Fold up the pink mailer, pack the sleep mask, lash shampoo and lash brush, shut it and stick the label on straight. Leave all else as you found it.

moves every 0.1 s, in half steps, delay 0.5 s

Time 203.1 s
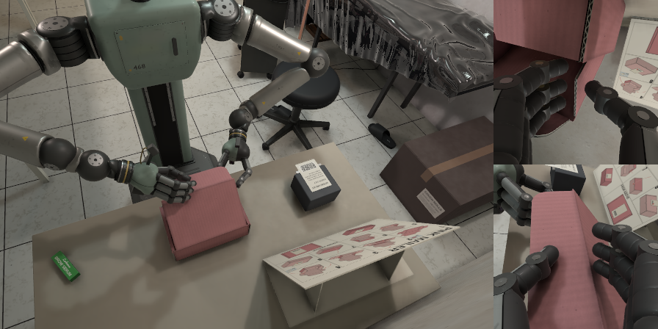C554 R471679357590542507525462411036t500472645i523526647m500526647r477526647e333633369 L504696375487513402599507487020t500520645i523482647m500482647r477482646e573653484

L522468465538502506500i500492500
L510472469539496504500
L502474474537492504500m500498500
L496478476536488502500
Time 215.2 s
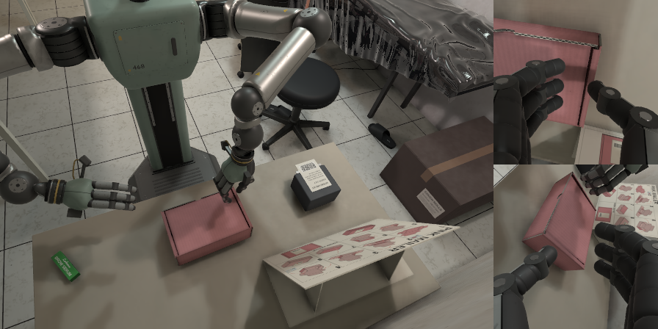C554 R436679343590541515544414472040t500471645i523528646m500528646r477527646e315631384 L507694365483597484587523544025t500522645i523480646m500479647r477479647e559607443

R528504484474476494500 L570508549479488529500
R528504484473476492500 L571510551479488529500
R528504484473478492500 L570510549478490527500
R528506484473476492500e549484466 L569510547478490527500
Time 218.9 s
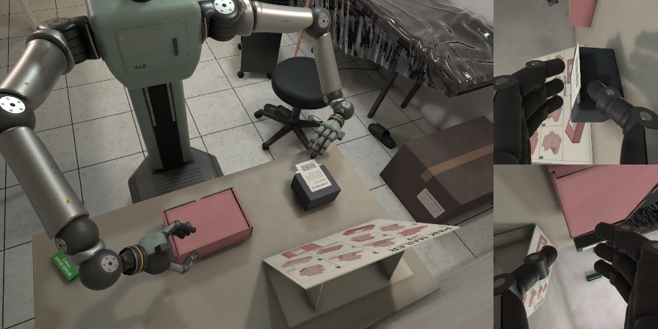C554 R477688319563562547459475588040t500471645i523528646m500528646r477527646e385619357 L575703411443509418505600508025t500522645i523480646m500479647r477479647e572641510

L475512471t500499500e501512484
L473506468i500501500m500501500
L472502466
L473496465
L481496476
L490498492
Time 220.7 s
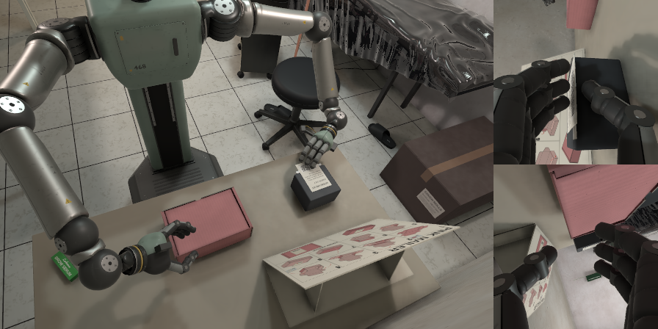C554 R477688319563562546459475588040t500471645i523528646m500528646r477527646e385619357 L567705399443509418505600507009t500514645i523486646m500488647r477489647e573642506

Li500504500m500500499
Lt500499500i500499500m500502499r500502499
Lt500496497i500501499m500506498r500505498
Lt500492495i500503498m500509497r500507497
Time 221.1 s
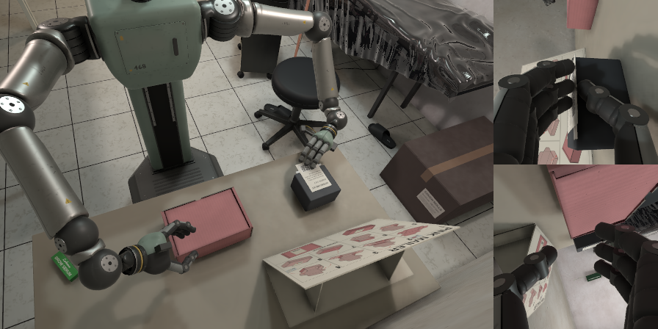C554 R477688319563562547459475588040t500471645i523528646m500528646r477527646e385619357 L567705399443509418505600507000t500509645i523491646m500492647r477491647e573642506

Lt500489494i500505498m500509497r500508497
L497494502m500509497
L497490502
L498484504m500510496
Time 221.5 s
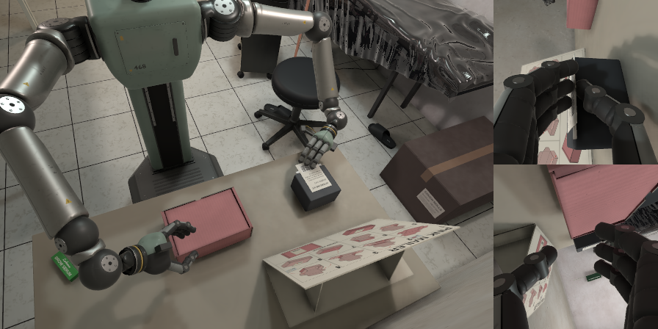C554 R477688319563562547459475588040t500471645i523528646m500528646r477527646e385619357 L567705399443509418505600507000t500507645i523493646m500491647r477491647e573642506

L498478504
L496470505m500511496r500502499
L498464504
L499458503
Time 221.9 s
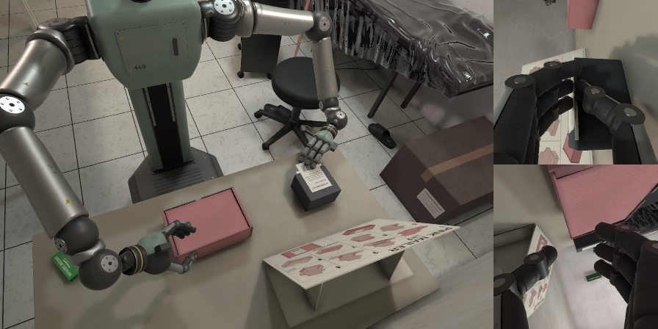C554 R477688319563562547459475588040t500471645i523528646m500528646r477527646e385619357 L567704399443509418505600507000t500505644i523497644m500492647r477493646e573642506

L502448503
L507440514
L514432527
R497498502 L511448524
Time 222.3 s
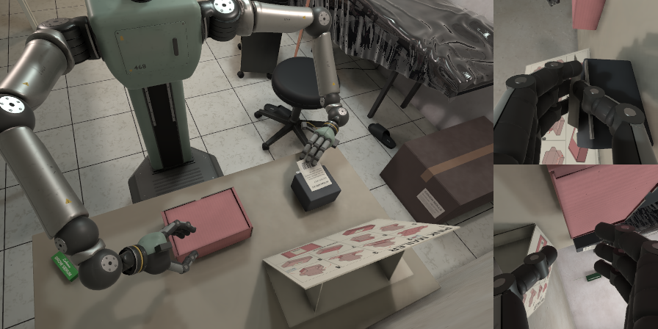C554 R477688319563562546459475588040t500471645i523528646m500528646r477527646e385619357 L567699400443509418505600508000t500505643i523497644m500492647r477496645e572639511

hold
Lm500512495r500501500
hold
L498498501
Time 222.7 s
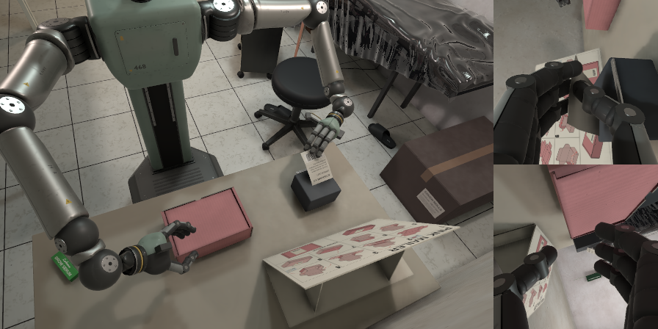C554 R477688319563562547459475588040t500471645i523528646m500528646r477527646e385619357 L570687403444509418505600508000t500505643i523497644m500492647r477495645e569635521

hold
hold
L498496501
hold
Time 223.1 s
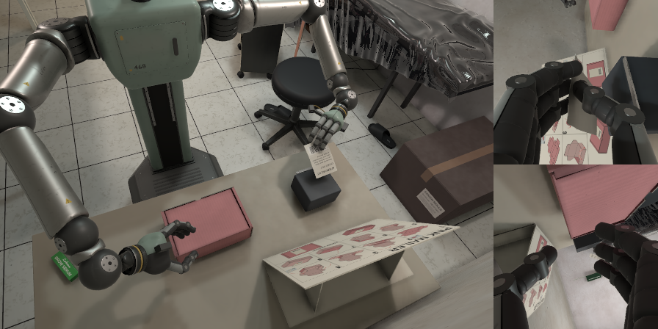C554 R477689319563562547459475588040t500471645i523528646m500528646r477527646e385619357 L570684404443509418505600508000t500505643i523497644m500492647r477495646e569635522

hold
R477498499499502498500 L458498481498500501500
R461498496499504498500 L417498457498500504500
R466498497 L399496448498500504500
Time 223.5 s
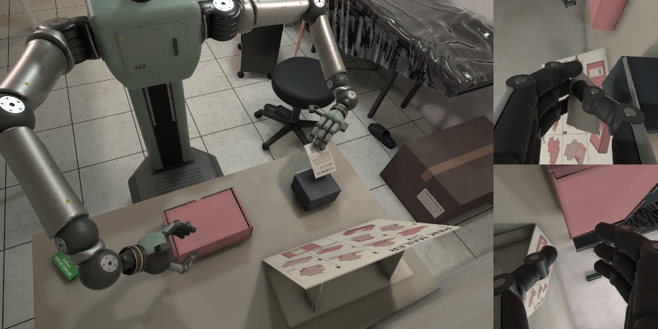C554 R476688319563562546459475588040t500471645i523528646m500528646r477527646e385619357 L571684404443509418505600507000t500505643i523497644m500492647r477495646e569635522

L402498449498498504500
L406500451496498505500t500492496m500513494
L404500449496500505500
L406498451498500504500
L406498451498500504500e516512438
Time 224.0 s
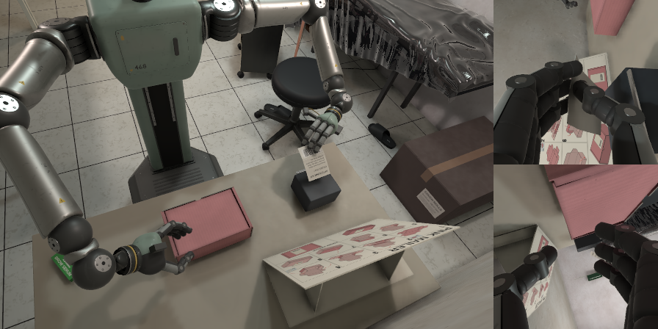C554 R472688318564562545461476589040t500471645i523528646m500528646r477527646e380618357 L560684398443507418503600506000t500505643i523497644m500492647r477495646e570635520

L403498450498500504500e513512423
L407498450497500502500
L403500450498500504500
L406500451498498504500
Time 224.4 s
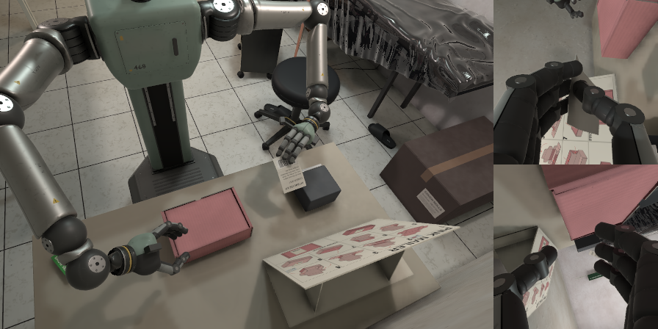C554 R472688318564562545461476589040t500471645i523528646m500528646r477527646e380618357 L539684386443503418499600504000t500505643i523497644m500492647r477495646e572638511

L407498452498498504500
L407498452496500505500e489532406
L406500451496500505500e483532400
L407500450498498504500e476534405
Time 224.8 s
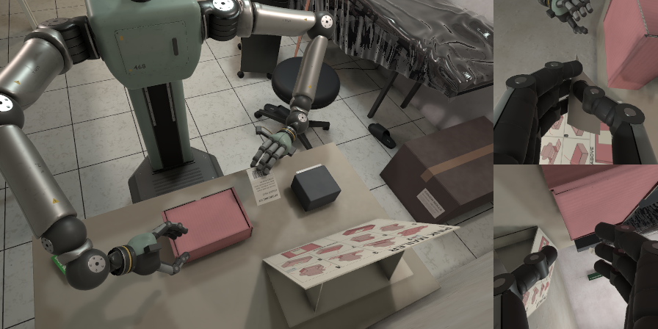C554 R471688318564562545461476589040t500471645i523528646m500528646r477527646e380618357 L518684374443500418497600502000t500505643i523497644m500492647r477495646e575642494

L406500451498500504500e470534407
L413498455498500504500
L445500472
L481498494t500492497i500501500m500514494r500501500
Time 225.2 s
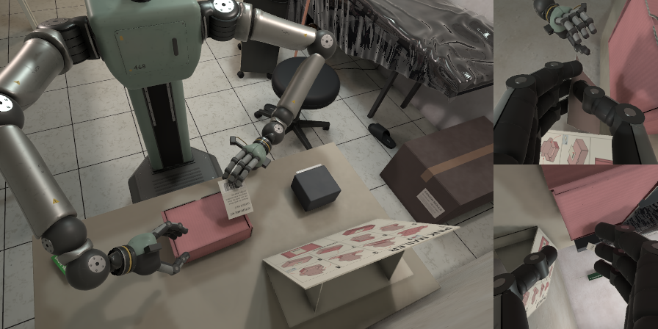C554 R471688318564562545461476589040t500471645i523528646m500528646r477527646e380618357 L498684363444496418493600500000t500505643i523497644m500492647r477495646e573648475

hold
hold
hold
hold
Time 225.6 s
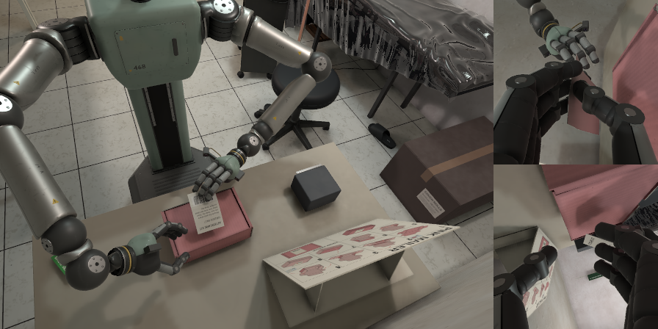C554 R471688318564562545461476589040t500471645i523528646m500528646r477527646e380618357 L479684352444493417489599498000t500505643i523497644m500492647r477495646e567655458

L500500500t500491496i500501500m500515493r500502499
L500500500
hold
hold
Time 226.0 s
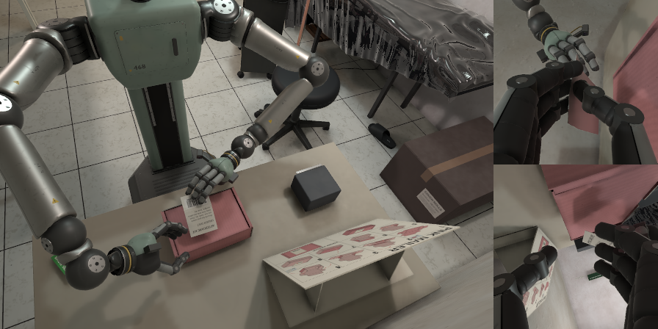C554 R471688318564562545461476589040t500471645i523528646m500528646r477527646e380618357 L478684352444493417489599498000t500505644i523498644m500492647r477495646e567655458

L503510493503500498500
L507522485508500494500
L509526482514500495500
L506524484518502498500
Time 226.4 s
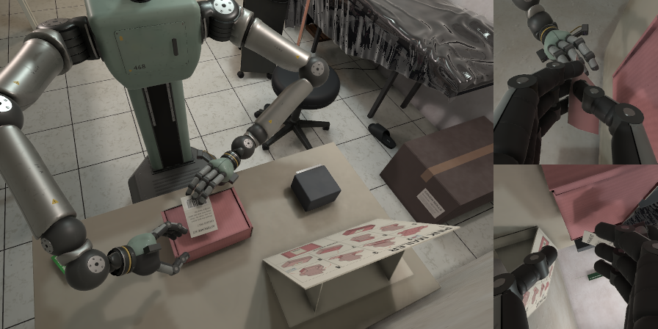C554 R471688318564562545461476589040t500471645i523528646m500528646r477527646e380618357 L478684352444493417490599498000t500505644i523499644m500492647r477495646e567655458

L504516492523502501500
L502508499528500505500e507468495
L499502503532500507500
L498500501531500510500
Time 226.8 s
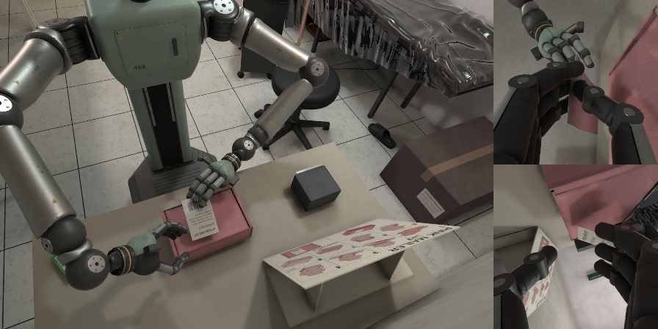C554 R471688318564562545461476589040t500471645i523528646m500528646r477527646e380618357 L479688349444498417492600503000t500505644i523499644m500492647r477495646e567654457

L498500501531500513500
L499500503530500516500
L499496503530498516500
L498498504526498514500
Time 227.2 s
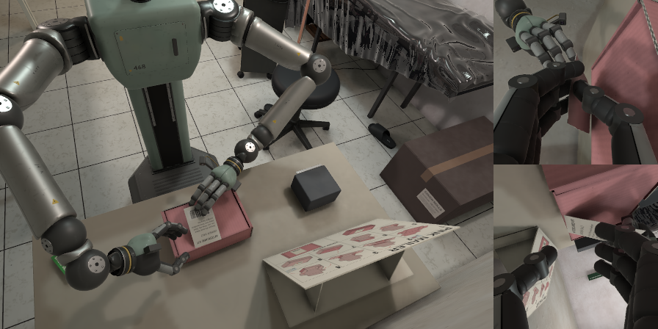C554 R471688318564562545461476589040t500471645i523528646m500528646r477527646e380618357 L480692347443512418489597521000t500505644i523499644m500492647r477495646e568648456

L499496503516500509500
L499498503
hold
hold
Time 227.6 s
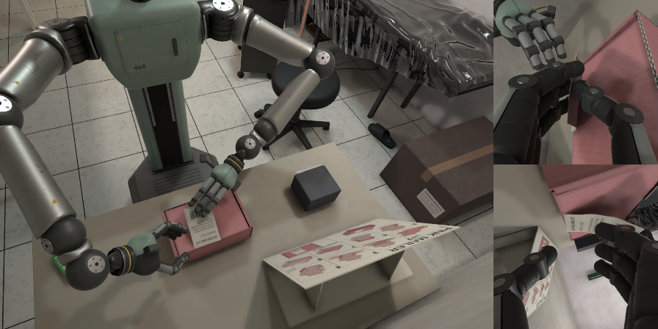C554 R471688318564562545461476589040t500471645i523528646m500528646r477527646e380618357 L480692347441524423479588543000t500505644i523499644m500492647r477495646e569644457

Lt500492496m500516492r500501500
hold
L495498503500496500500
L493498507500494500500
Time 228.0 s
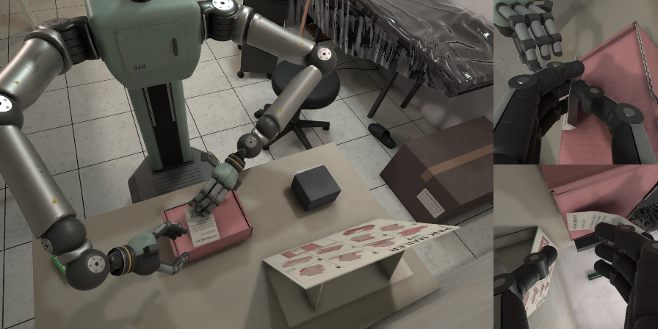C554 R471688318564562545461476589040t500471645i523528646m500528646r477527646e380618357 L480692348440529425474582552000t500505644i523499644m500492647r477495646e569643457

L490498510500492500500e498498494
L491498508500492500500
hold
hold
hold
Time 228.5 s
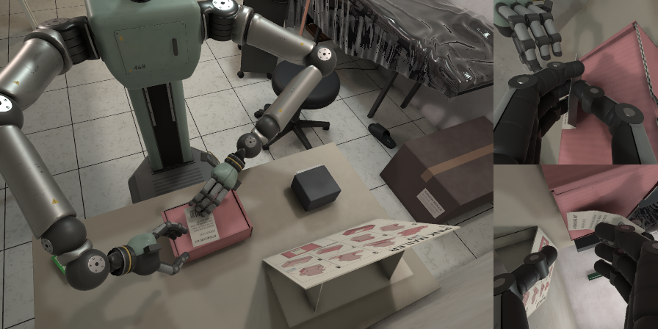C554 R471688318564562545461476589040t500471645i523528646m500528646r477527646e380618357 L480692348442529424473582551000t500505644i523499644m500492647r477495646e569643457

R542502522 L499500503499498498500
R579508541 L502500503
R579520545 L503498505500498500500
R553530534 L505498504
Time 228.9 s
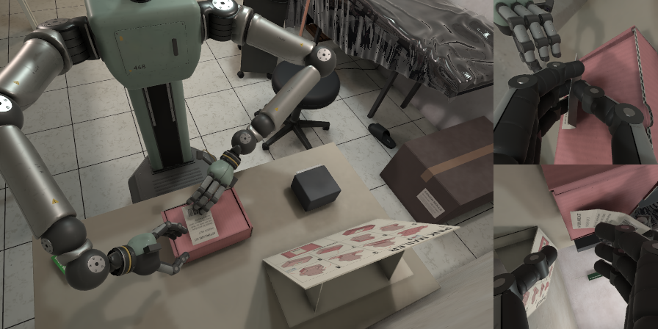C554 R471688318564562545461476589040t500471645i523528646m500528646r477527646e380618357 L478692349445529422471582550000t500505644i523499644m500492647r477495646e569643456

R525530519500502500500 L499498503500498500500
R506526508
R497524502
R497522502 L498498501
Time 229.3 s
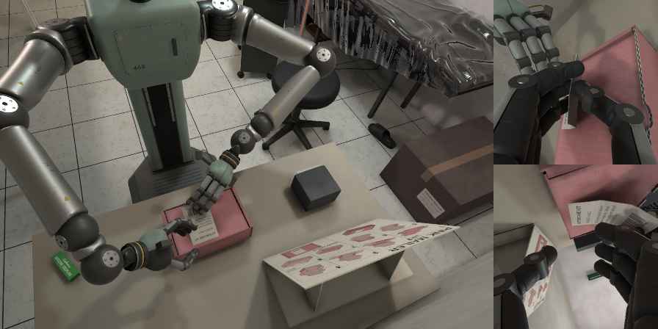C554 R482690323564562545461476589040t500471645i523528646m500528646r477527646e387619357 L479692349446529421471582550000t500505644i523499644m500492647r477495646e569643456

R498520504
R498518504
R498520504i500499501
hold
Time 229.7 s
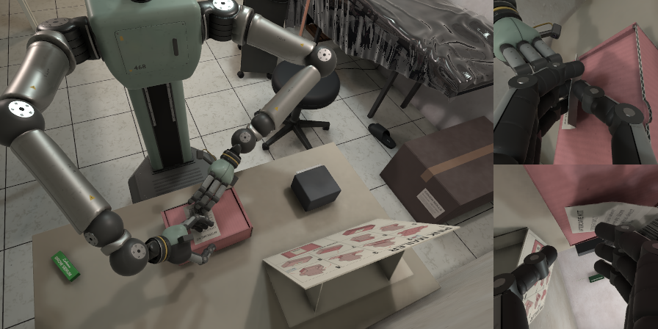C554 R487697326564562545461475589040t500471645i523528646m500528646r477527646e389623357 L479692349447529421471582549000t500505644i523499644m500492647r477495646e569643457

R496518505
Ri500497501
Ri500496502 Lt500494498m500512495r500501500
Lt500498499m500504498r500501500
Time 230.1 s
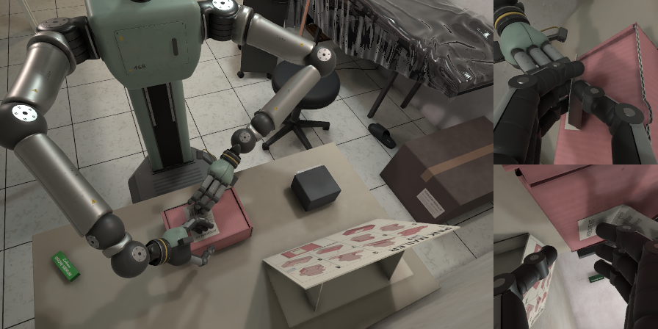C554 R487699326564562545461476589040t500471645i523530645m500528646r477527646e390625356 L479692349447529420471582549000t500505644i523499644m500492647r477495646e569643457

Ri500495502 Lt500501500m500499500r500499500
Li500499500
Lt500501500i500498500m500499500r500498500
Ri500495501 Lt500501500m500499500r500498500
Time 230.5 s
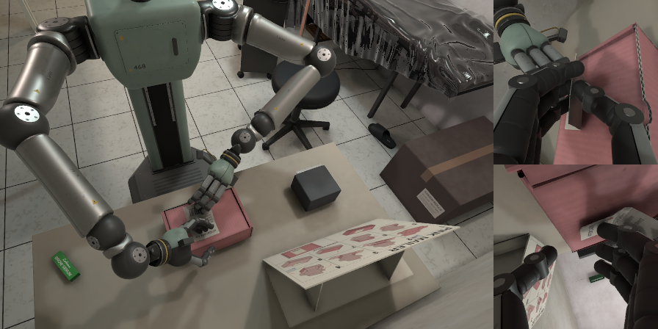C554 R487699326564562545461475589040t500471645i523530646m500528646r477527646e390625356 L479692349447529421470582549000t500505644i523499644m500492647r477495646e569644457

Lt500503500i500496500m500497500r500496500
Lt500508500i500492501m500494499r500493500
Ri500495501 Lt500514500i500488502m500492499r500491500
Lt500514500i500489502m500494500
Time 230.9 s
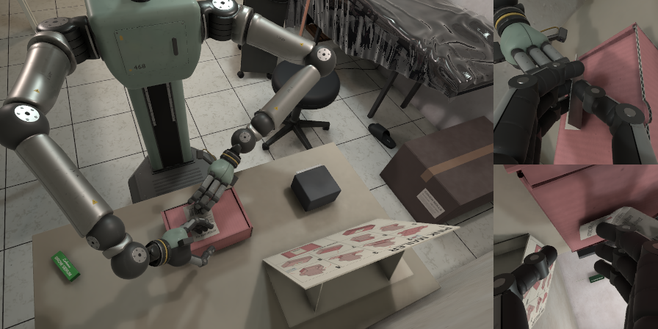C554 R487699326564562546461474589040t500471645i523529647m500528646r477527646e390625356 L479692350447529421471582549000t500507644i523499644m500491647r477494647e569643457

Rm500500501 Lt500513500m500497500
Lr500498500
Ri500494500 L497500499t500506501i500498500
L495498506t500503501
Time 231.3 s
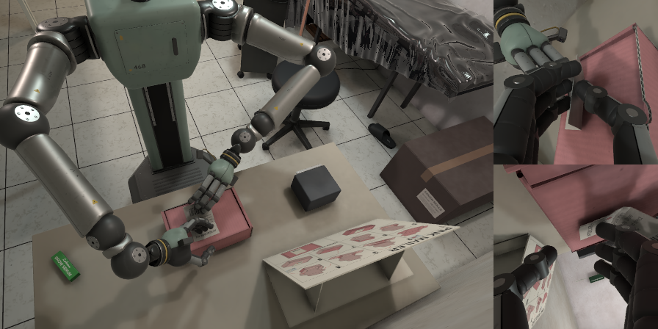C554 R487699326564562546461474589040t500471645i523529647m500528646r477527646e390625356 L479692350446529421471582549006t500510644i523493645m500487647r477489646e569643457

L491496516t500501501
L488496528t500499501
L483496538t500495500
L482498541t500494500
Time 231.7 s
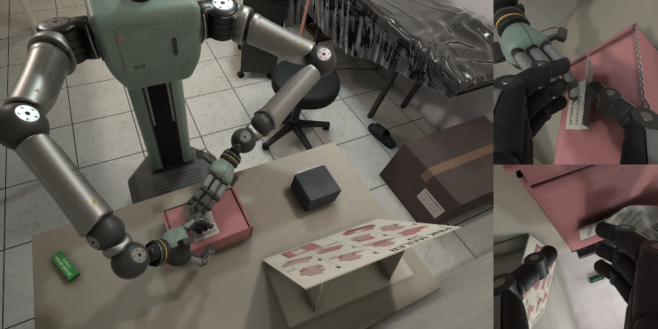C554 R487699326564562546461474589040t500471645i523529647m500528647r477527646e390625356 L479692350446529421471582549022t500523644i523484646m500483647r477484647e569643457

Ri500493500 L484498537
L490500524
L496500508
hold
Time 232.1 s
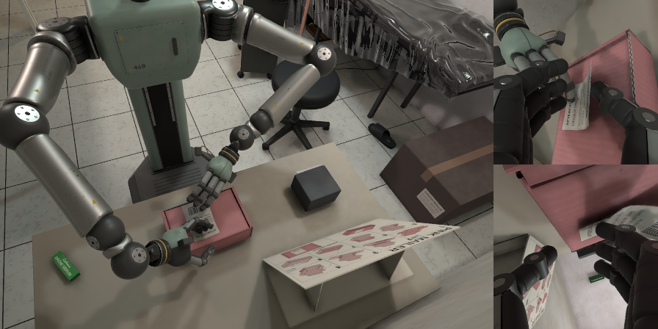C554 R487699326564562546461474589040t500471645i523529647m500528647r477527646e390625356 L477692354446529421471582549024t500524645i523483646m500483647r477483647e570644459

hold
hold
R499502503t500501500i500494500m500497499r500499500 L528496512e510486525
R499488503494500502500t500505500m500494499r500496500 L555490523t500502500i500498500m500498500r500498500e518480555
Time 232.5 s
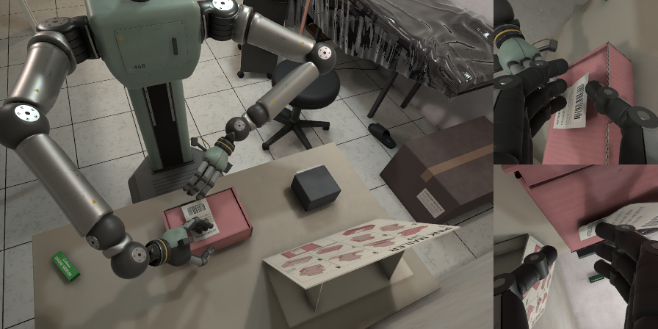C554 R487699326564562546461474589040t500471645i523529647m500528647r477527646e390625356 L474691361447529420471582549018t500519645i523483646m500483647r477483647e570645462

R502484503485498510500i500494500m500495500 L564488519499502498500t500503500i500497500m500497500r500497500e518476558
R501484504476498519500i500494499m500496500r500496500 L561490507498504497500r500497500
R501488504474498523500t500504500m500496500r500496500 L546494490497512488500
R498494504475498524500t500501500i500499500m500499500r500501500e537452516 L530500477496518476500
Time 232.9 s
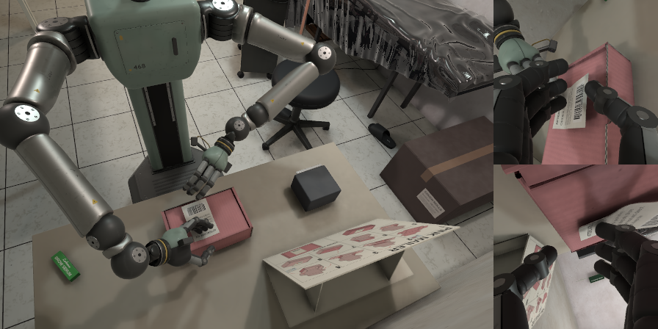C554 R487699326564562546461474588039t500471645i523528647m500528647r477527646e390625357 L477691361447529420471582549018t500519645i523483646m500483647r477483647e571644464

R498496501476498526500t500505499i500497500m500498500r500498500 L521500474495522472500
R498496501476498526500t500501500i500499500r500500501e545464520 L512502479495522472500
R498496504475498527500t500501500m500499500r500499500 L510502486495522472500
R500496507475496527500t500506498i500497499m500496499r500497499e549476522 L509502489495522472500
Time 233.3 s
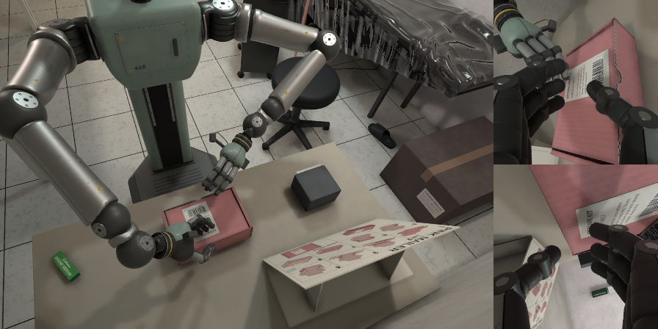C554 R487696327555575537463482591029t500475645i523521646m500522646r477523646e394613359 L490690363444530422476584549023t500521645i523481646m500480647r477481647e574639474

R501496504475496524500t500499500i500501500m500501500r500499500 L508502490494522473500
R501498504475498524500t500503500i500498500m500498500r500498500e552486523 L505506489494522473500
R498496504476498526500t500498502i500501501m500501501r500500501 L504504488495522472500
R499496506476498526500t500501500i500499500m500499500e558494528 L503504491495522472500
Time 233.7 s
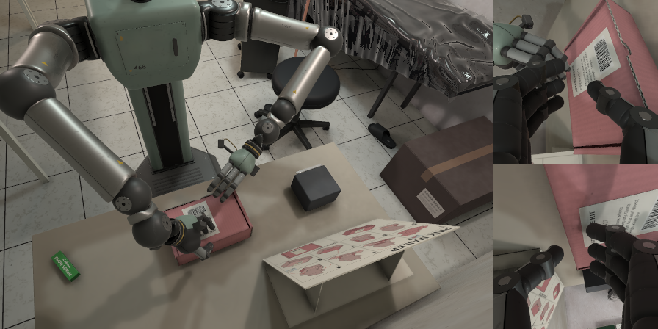C554 R487696327536591520464493593025t500478644i523520646m500520646r477522646e402604363 L494690358439541432506588547024t500522645i523480646m500480647r477480647e574634470

R499498506474498525500t500499500i500501500m500501500 L504506492495522472500
R499498506477498523500t500499500r500499500e555504528 L504506492495522472500
R501496504486498515500 L502506492495524472500
L502506492495522475500
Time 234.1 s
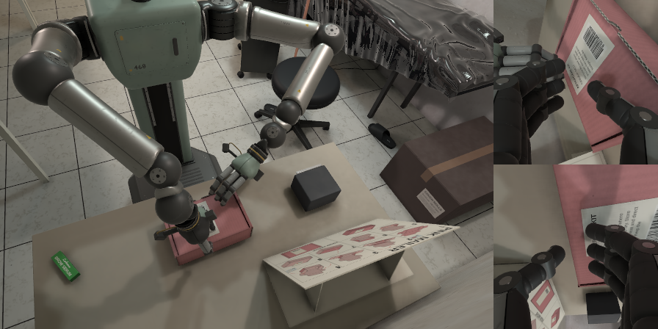C554 R487696327520598506463502593022t500480644i523519646m500519646r477520646e412599368 L495692356438549439529587541024t500522645i523480646m500480647r477480647e572629464

R496500501 L498504494497512485500
hold
hold
hold
